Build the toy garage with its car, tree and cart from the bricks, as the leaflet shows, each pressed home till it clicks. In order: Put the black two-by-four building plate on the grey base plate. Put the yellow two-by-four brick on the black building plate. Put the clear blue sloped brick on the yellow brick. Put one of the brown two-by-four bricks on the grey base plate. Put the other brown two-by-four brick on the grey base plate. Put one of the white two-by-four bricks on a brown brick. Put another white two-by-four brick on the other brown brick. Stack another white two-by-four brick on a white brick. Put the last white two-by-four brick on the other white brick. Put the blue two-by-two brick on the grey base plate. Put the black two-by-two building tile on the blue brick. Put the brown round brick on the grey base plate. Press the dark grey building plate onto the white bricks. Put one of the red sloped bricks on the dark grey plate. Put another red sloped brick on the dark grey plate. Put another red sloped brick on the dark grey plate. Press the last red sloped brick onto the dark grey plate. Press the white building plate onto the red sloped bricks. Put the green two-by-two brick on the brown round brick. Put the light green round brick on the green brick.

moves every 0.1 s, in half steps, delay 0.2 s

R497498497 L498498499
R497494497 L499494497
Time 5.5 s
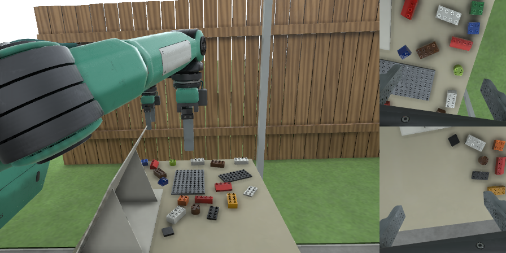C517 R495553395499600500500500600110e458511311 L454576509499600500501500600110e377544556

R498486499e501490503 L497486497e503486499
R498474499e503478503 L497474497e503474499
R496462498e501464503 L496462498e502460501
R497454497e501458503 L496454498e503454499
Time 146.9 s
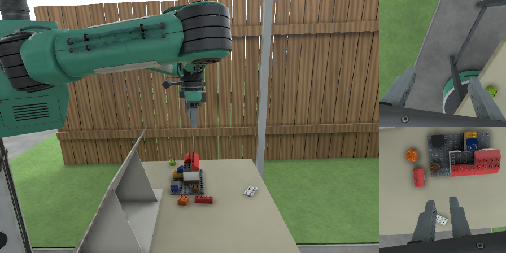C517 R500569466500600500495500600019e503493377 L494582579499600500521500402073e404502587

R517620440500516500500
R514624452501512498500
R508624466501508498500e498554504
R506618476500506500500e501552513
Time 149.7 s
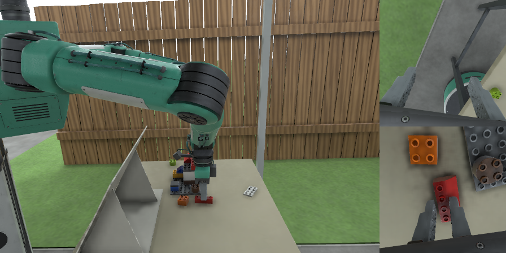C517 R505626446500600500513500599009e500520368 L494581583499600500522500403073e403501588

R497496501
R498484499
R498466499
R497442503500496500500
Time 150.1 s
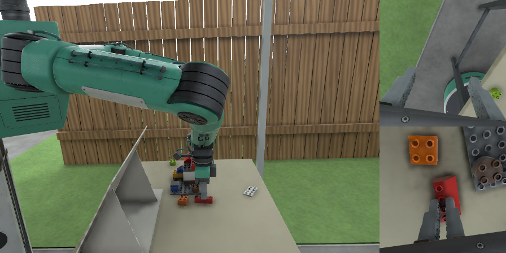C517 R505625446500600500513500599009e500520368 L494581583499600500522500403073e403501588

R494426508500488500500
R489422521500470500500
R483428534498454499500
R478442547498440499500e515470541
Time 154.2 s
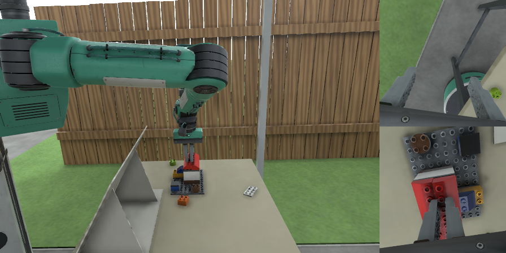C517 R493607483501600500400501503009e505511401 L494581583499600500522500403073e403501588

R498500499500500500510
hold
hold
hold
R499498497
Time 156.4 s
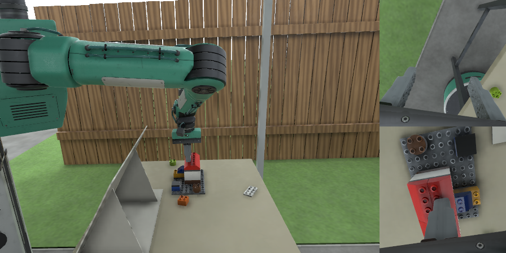C517 R492607483502600500400502503000e505511401 L494580583500600500522500402073e404501587

R496516498
R496498498
R496484498
R498468499
R500458496502508501500e502474496
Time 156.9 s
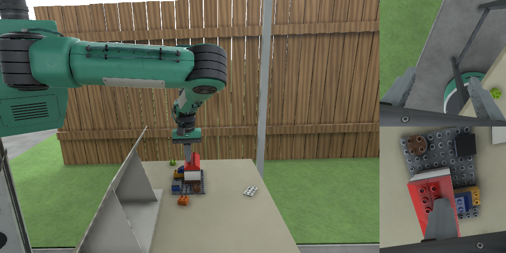C517 R493607483501600500400501503000e506510401 L494581583499600500522500403073e404501587

R505460493502518501500e501476492
R520476489500538500500
R532492485499558502500
R537506483499570502500
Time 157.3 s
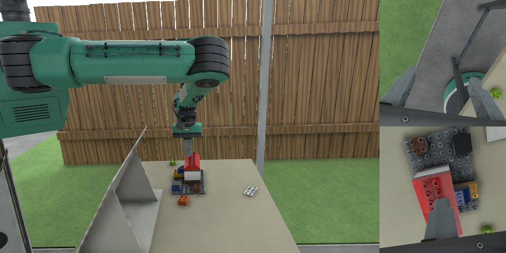C517 R493599483500600501401500512000e506506398 L494581583499600500522500403073e403501588

R540510482500574500500
R540512482501576498500
R538514481503574499540
R538514481502576501540e499508487
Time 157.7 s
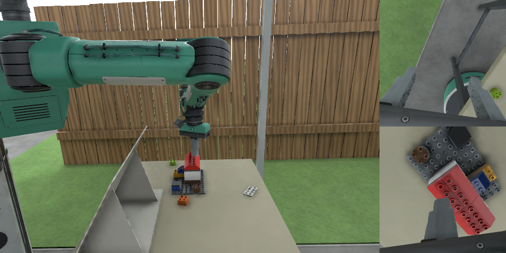C517 R501600480500600500416500554000e506508395 L494581583499600500522500403073e403501588

R540514482500576500536
R541512485500576500500
R540512482500576500500
R538512481500576500500
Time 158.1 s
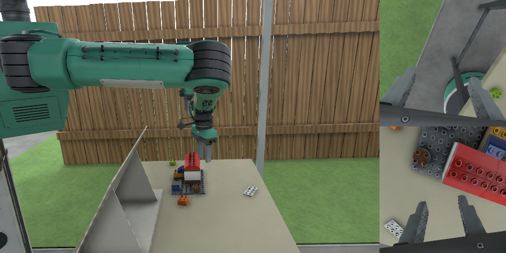C517 R509604476500600500456500590045e505509392 L494581583499600500522500403073e403502588

R538514481501576498500
R540514482501576498500
R540512482500574500500
R537512483502574501500e499508502
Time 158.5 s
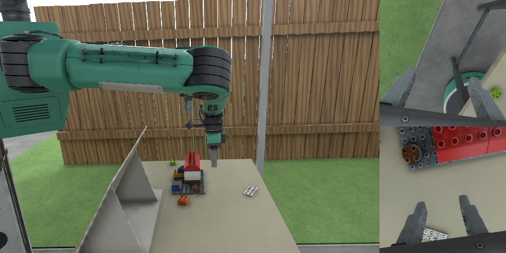C517 R518607472500600500511500599045e505512389 L494581583499600500522500403073e403501588

R539514484503576499500
R539512484501576498500
R538514481500576500500
R540512482500576500500
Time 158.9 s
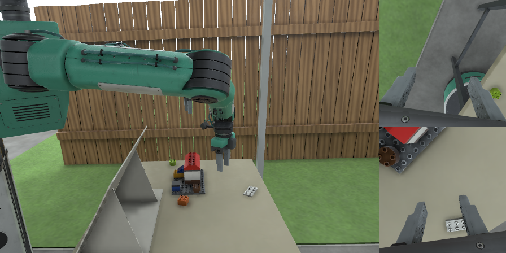C517 R527610469500600500561500579045e505514388 L494581583499600500522500403073e403501588

R538512481500576500500
R537512483501576498500
R537512483501574498500
R539512484500574500500
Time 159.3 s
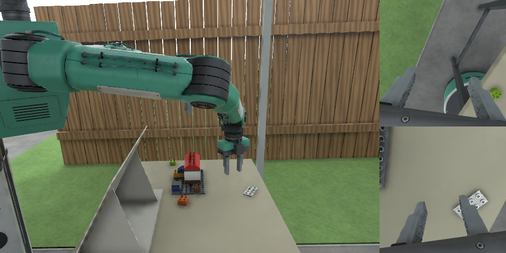C517 R536613465499600500594501534045e504517387 L494581583499600500522500403073e403501588

R539512484500574500500e499510517
R537512483501572498500
R533512483501566498500
R524514489500550500500
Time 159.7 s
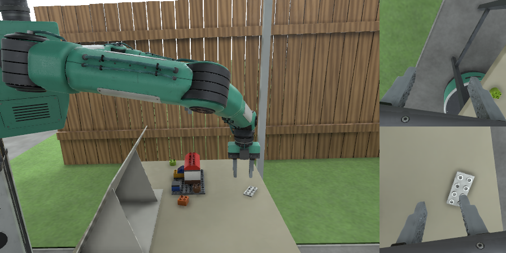C517 R544616462499600500598501480045e504520389 L494581583499600500522500403073e403501588

R515518491500532500500
R506518496501516498500
R501512498
R497506501
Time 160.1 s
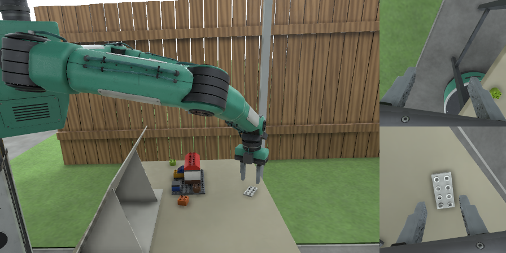C517 R550620459500600500583500444045e504523390 L494581583499600500522500403073e403501588

hold
hold
hold
R496512498
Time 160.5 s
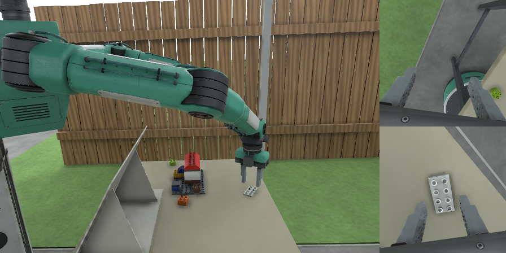C517 R550622460500600500583500443045e504523391 L494581583499600500522500403073e403501588

R494526498
R494534498
R498530499
R498522499
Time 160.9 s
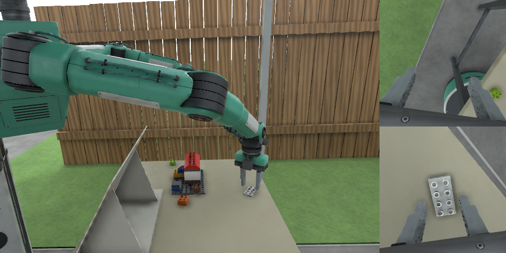C517 R550626459500600500583500444045e503525391 L494581583499600500522500403073e403501588

R497512501
R497504501
R498502499500500500460
R498498499500500500460
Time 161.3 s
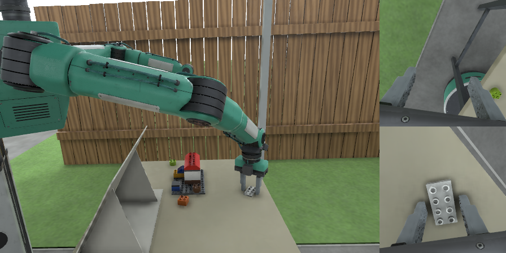C517 R550630460500600500583500444045e503528393 L494581583499600500522500403073e403501588

R498498499500500500460
R498496499500500500490
R498496499500500500490
R498484499500500500490
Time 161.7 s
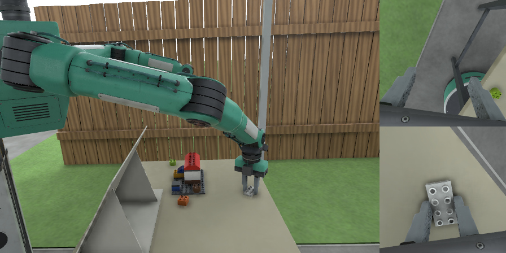C517 R550630459500600500583500444031e503528394 L494581583499600500522500403073e403501588

R496470500
R490456504500498500500
R476446511500494500500
R450444527500486500500
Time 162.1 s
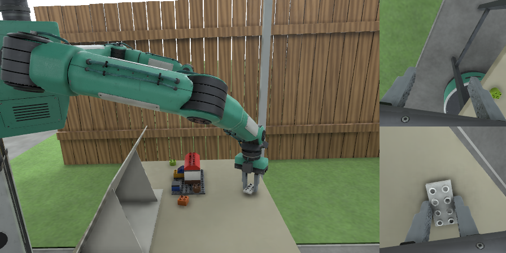C517 R550627460500600500583500444031e503527392 L494581583499600500522500403073e403501588

R424446542500478500500
R407454552498472499500e506468516
R397458559499470502500
R394460562499470502500
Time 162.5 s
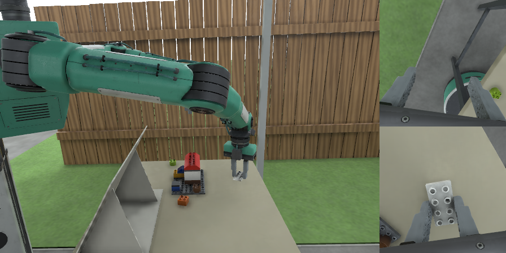C517 R538616466500600500589500454031e504520389 L494581583499600500522500403073e403501588

R390460560499468502500
R393460559500468500500
R395462558502470501500
R407468552500472500500
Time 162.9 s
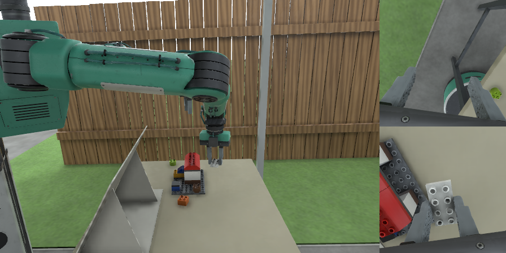C517 R516608479500600500597500475031e505514394 L494581583499600500522500403073e403501588

R421476545500476500500e500492548
R446494531499484502500e499494539
R467510517499492502500e498506525
R485516505
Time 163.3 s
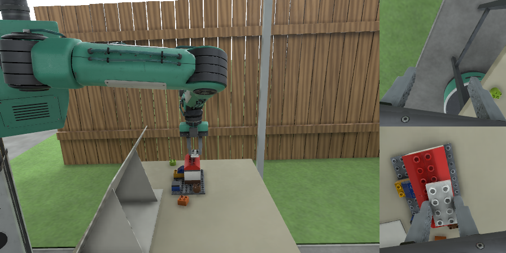C517 R497602490500600500600500495031e505511404 L494581583499600500522500403073e403501588

R496512500
R501506498
hold
hold
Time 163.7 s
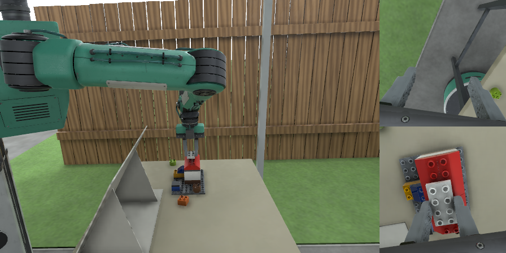C517 R496605491500600500600500496031e505513406 L494581583499600500522500402073e403501588

hold
R500502496500498500500
R502508494500496500500
R502512494
R501510498
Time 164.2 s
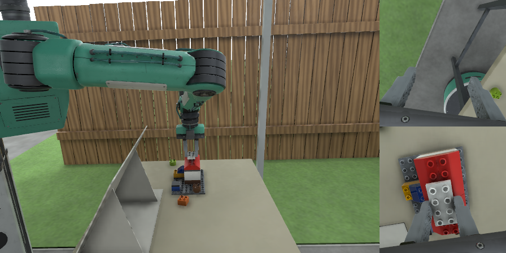C517 R496606491500600499600500497031e505513406 L494581583499600500522500403073e403501588

R499502497
R497496497
R499502497
R498512499
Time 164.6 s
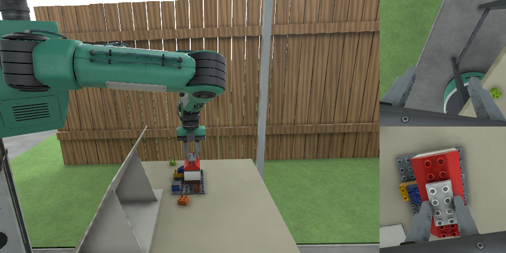C517 R496607490500600500600500498031e505514406 L494581583499600500522500403073e403501588

R498518499
R498522499
hold
hold
